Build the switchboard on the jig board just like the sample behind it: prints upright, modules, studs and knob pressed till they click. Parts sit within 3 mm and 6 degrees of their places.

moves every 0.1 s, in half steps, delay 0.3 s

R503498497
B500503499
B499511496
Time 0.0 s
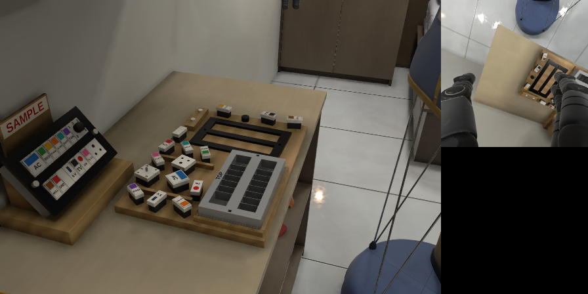C532 R546579587500600499502499400152t500408677i515590678m485590678e604475679

B497521493
B496531489
B496541486
B495549483
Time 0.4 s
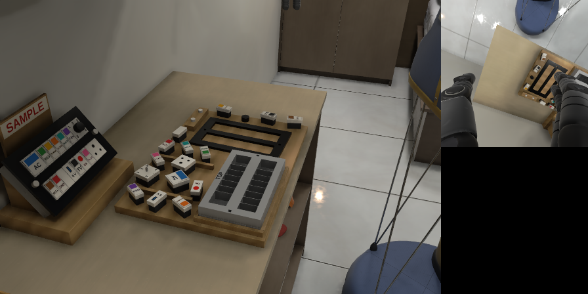C532 R547579585500600499501499400152t500408677i515590678m485590678e606475675

B494556481
B494561479
B494564477
B493565477
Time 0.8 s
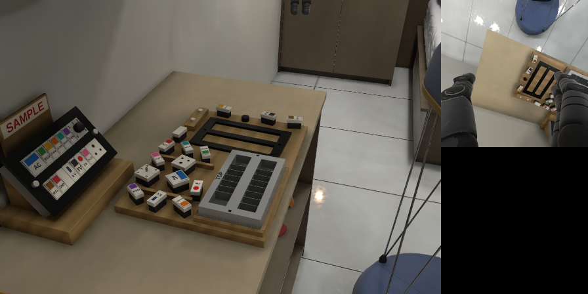C532 R552579572500600499497499400152t500408677i515590678m485590678e613475663

B493565478
B493563479
B494559479
B495553481
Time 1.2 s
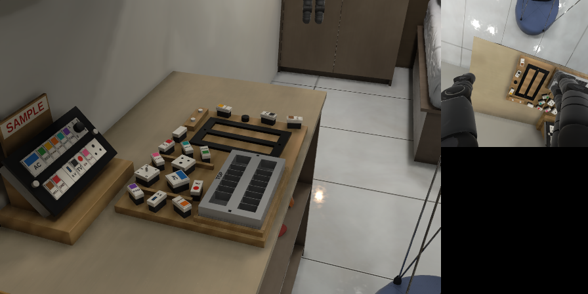C532 R559579552500600499490499401152t500408677i515590678m485590678e626475640

B495546484
B495538487
B497528491
B498517494
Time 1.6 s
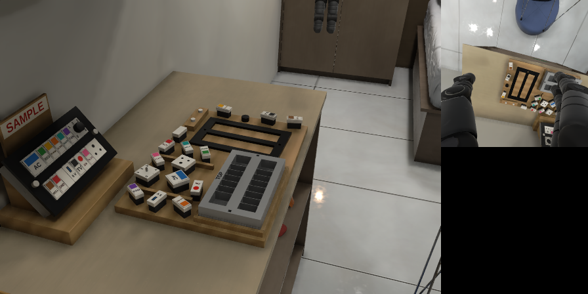C532 R564579533500600500483500401152t500408677i515590678m485590678e638475613

B499507497
hold
hold
hold
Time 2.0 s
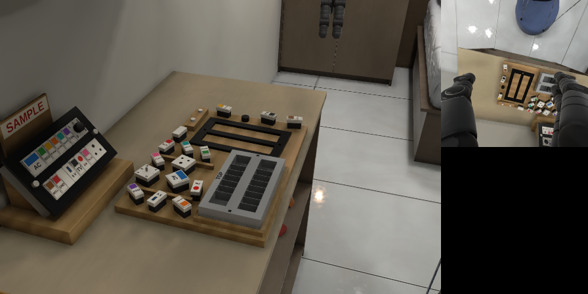C532 R565579527500600500481500402152t500408677i515590678m485590678e641476606

hold
hold
hold
hold
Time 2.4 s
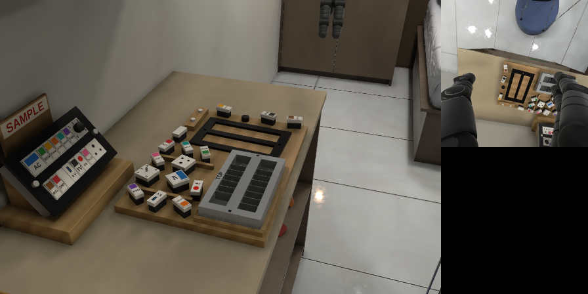C532 R565579527500600499481499402152t500408677i515590678m485590678e641475605

R497500494t500504500i500496500m500496500
R490502487500498500500t500512500i500488500m500488500
R474506475500494500500
R455512465500492500500t500510499i500490499m500490499
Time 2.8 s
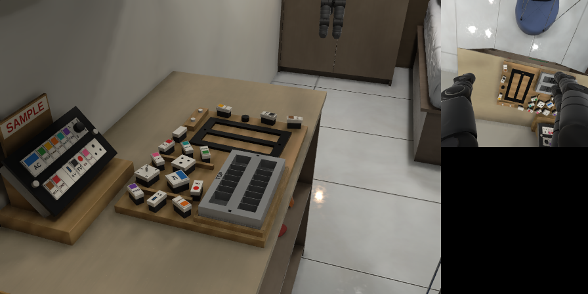C532 R565579527500600499481499402152t500409677i515589678m485589678e640475605

R443518455500490500500t500508499i500497499m500497499
R434522449500488500500t500506500i500496500m500496500e429492458
R433522448500488503500t500499502i500497501m500497501e430492454
R433520448500488503500t500511503i500485502m500485502
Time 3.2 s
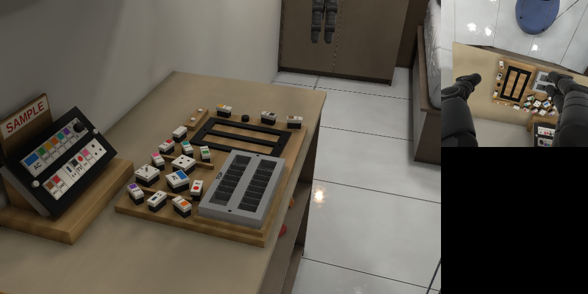C532 R555582520501600499487500401130t500423677i515576678m485576678e629473599

R441516454499490501500t500501500i500497500m500497500
R450514462499492501500i500501499m500501499
R468508475500494503500t500511500i500492500m500492500
R486502486t500498498i500503499m500503499
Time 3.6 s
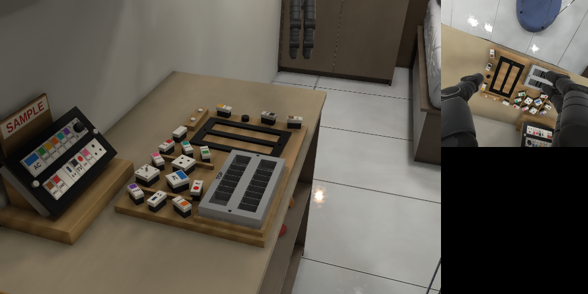C532 R541587510501600500496500400114t500430679i515567679m485567679e613472588

R499498493t500497499
R501498496
hold
Ri500501500m500501500
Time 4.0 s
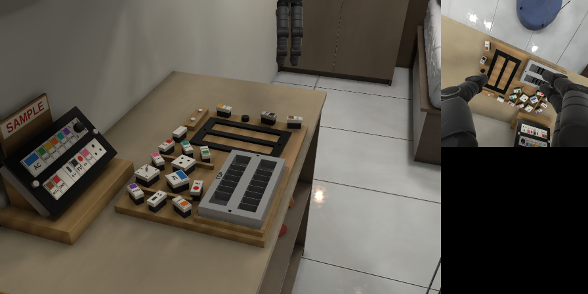C532 R536589507500600500498500400112t500432678i515567679m485567679e608472584

hold
hold
R504496496
hold
R504496496
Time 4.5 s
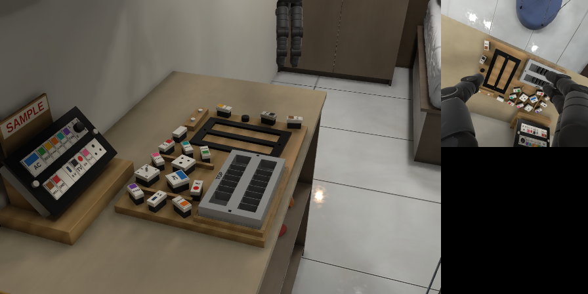C532 R535589506500600500498500400123t500427677i515572678m485572678e608472584

hold
hold
R496498493t500503500i500497500m500497500
R489496486500504503500t500512500i500489500m500489500
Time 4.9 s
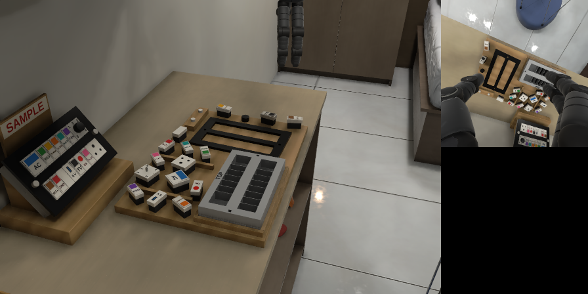C532 R536589506500600500498500400123t500427677i515572678m485572678e608472584

R475496468501510507500t500512500i500488500m500488500e483496480
R463498453501514513500i500489500m500489500e471494467
R453498443503516514500t500505500e462496461
R451496444501518516500t500498500i500499500m500499500e462500461
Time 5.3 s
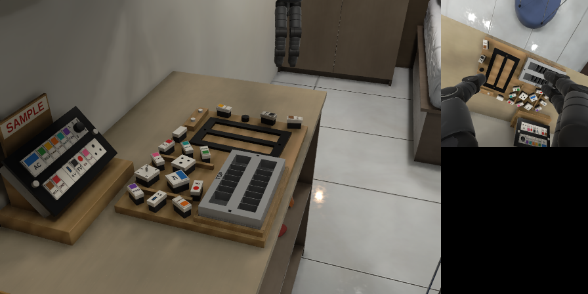C532 R534589504498600500496500400110t500433677i515566678m485566678e607472584

R463496458501514513500t500504500i500491500m500491500
R479496476500508508500t500499500i500499500m500499500
Rt500505500i500496500m500496500
Rt500501500i500503500m500503500
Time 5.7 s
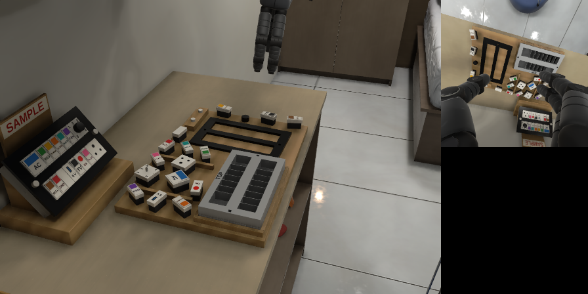C532 R523589493489599502483500401098t500438677i515559678m485559678e599470574

hold
R501498496
hold
hold
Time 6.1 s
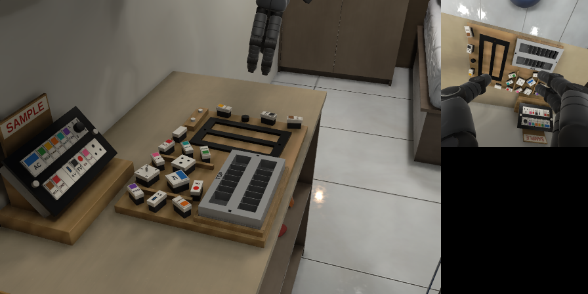C532 R521588492486599502481500402092t500441677i515556678m485556678e598470572

hold
R503504497
R501514496e499520501
R500526497e500534503
R501536499e499544504
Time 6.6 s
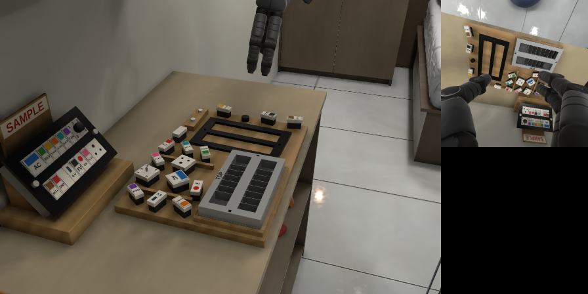C532 R521589491486599502481499402094t500441677i515557678m485557678e597471572

R501544499e496548504
R503550497e496550504
R503546497e496550504
R503538497e499546504
